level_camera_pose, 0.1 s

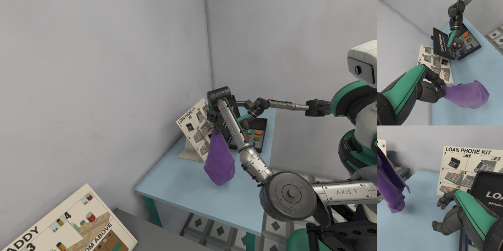R 202 510 818, -25 82 -52, -90 0 44, 40, tips 15 19 124, 24 74 125, 7 74 125, -10 40 66, -22 39 60. L 74 362 657, -18 98 9, -20 6 -98, 0, tips 14 -35 125, 24 -51 126, 6 -50 127, -10 -43 56, -22 -42 51. Base. Camera 669, -6 44 90, 99 15 0
R551628455475582448410500544040t500500500i500500500m500500500r500500500l500500500 L519591414482598509480506402000t500500500i500500500m500500500r500500500l500500500 B500500500

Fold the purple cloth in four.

Ri501500501 Lt502485495i498506497m499508495l501501501
